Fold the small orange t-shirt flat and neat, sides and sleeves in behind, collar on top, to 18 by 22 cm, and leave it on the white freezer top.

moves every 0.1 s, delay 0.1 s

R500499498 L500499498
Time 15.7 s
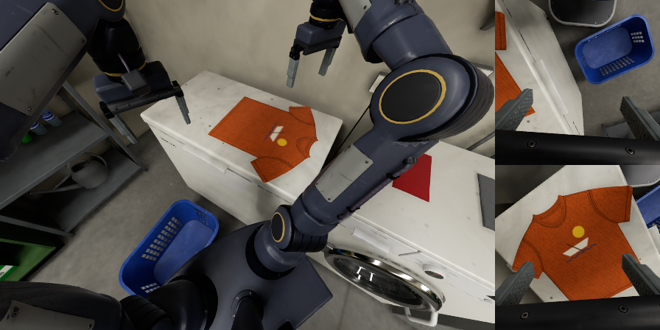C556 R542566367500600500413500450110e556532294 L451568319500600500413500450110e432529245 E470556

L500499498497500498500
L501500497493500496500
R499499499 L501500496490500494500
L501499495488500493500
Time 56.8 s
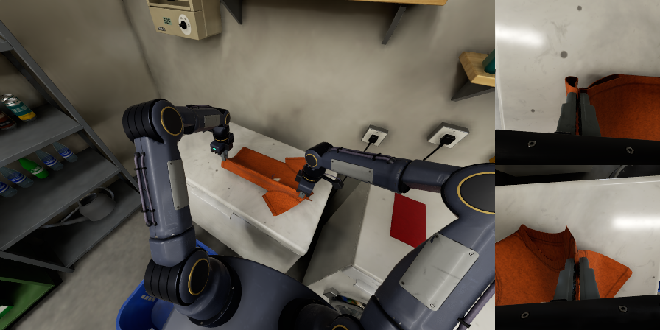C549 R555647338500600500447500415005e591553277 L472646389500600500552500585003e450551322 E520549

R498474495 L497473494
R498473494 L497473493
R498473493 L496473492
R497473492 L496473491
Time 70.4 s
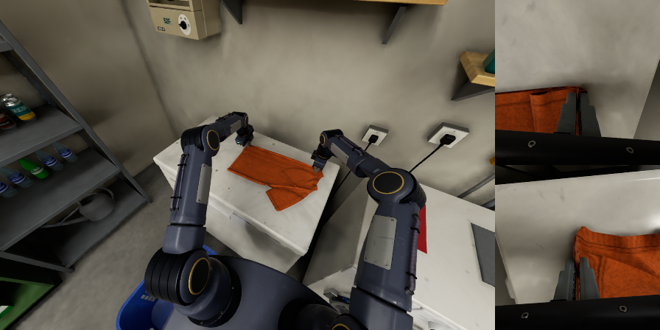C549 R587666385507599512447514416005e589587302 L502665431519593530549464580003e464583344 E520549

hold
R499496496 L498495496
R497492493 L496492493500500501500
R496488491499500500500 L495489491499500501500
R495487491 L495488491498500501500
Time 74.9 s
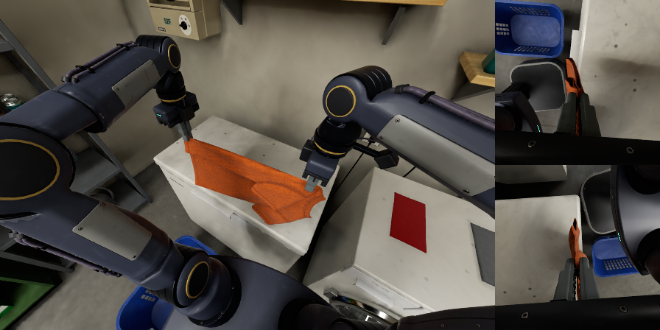C549 R537586304498600497447497415005e583534242 L451586351500600501552499585003e432534274 E520549

R489496480 L489496481
R489497482498500501500 L490497482
R490497483 L491497483
R491498483499499501500 L491497484
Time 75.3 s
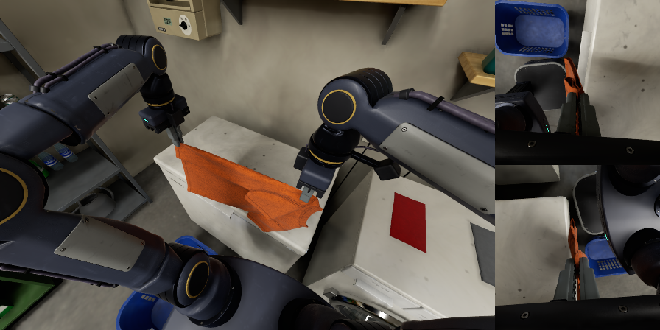C549 R532585297497600495447494415005e582534239 L447585344500600501552499585003e430534267 E520549

R492498484499500501500 L491498485
R493498486 L492498486
R494498487499500500500 L493498488
R494499488 L494498489
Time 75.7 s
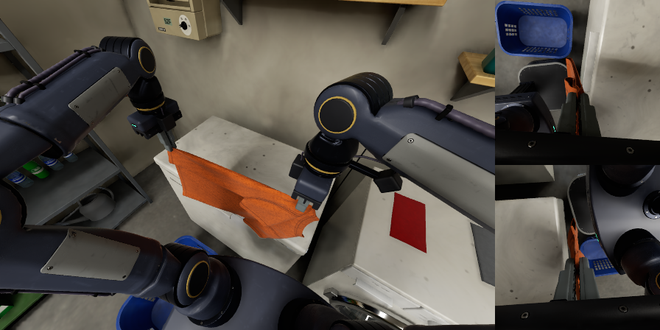C549 R529584291496600494447493415005e582533236 L443584338500600501552499585003e429535261 E520549

R496499493499500501500 L497499493
hold
hold
R501500499
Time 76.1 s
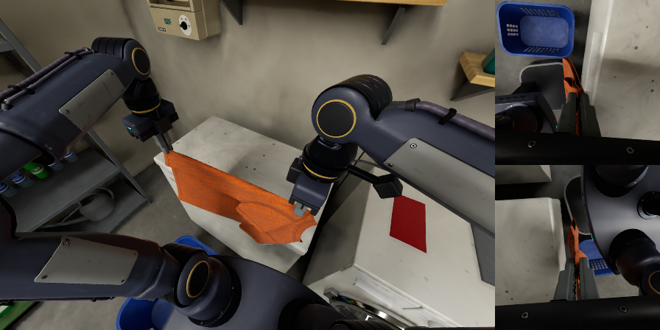C549 R528584289495600493447491415005e582533235 L443584337500600501552499585003e428535260 E520549

hold
hold
hold
hold
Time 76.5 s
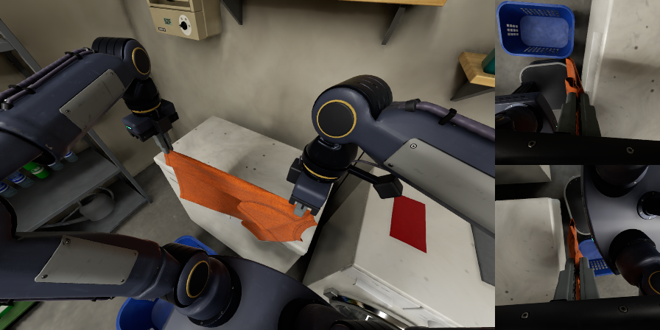C549 R528584289495600493447491415005e582533235 L443584337500600501552499585003e428535260 E520549

hold
hold
hold
hold
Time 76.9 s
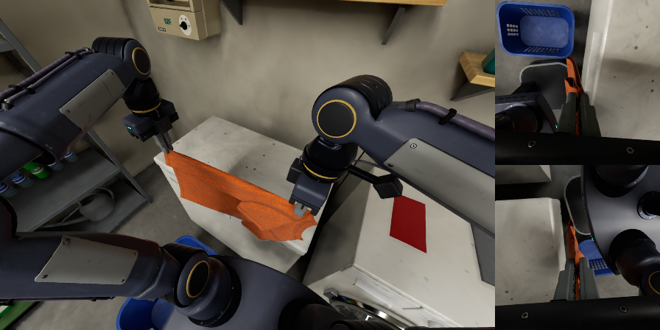C549 R528584289495600493447491415005e582533235 L443584337500600501552499585003e428535260 E520549

R500503499 L500503499499501500500
R500507499 L500507498
R500509499 L500509499
R500509499 L500509499
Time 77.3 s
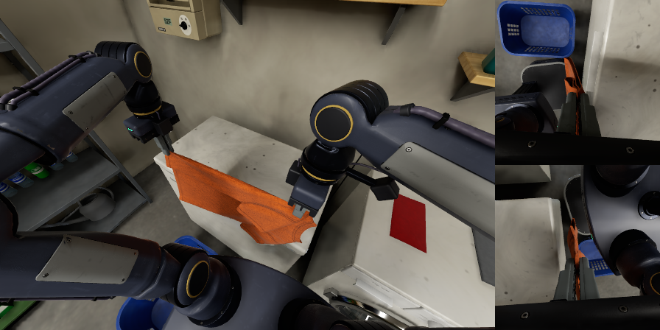C549 R528587289495600493447491415005e582533235 L443586337501600500553500585003e429535260 E520549

R501510499 L500510499
R501511499 L500511499
R501512499 L500512499
R500513499 L500512499
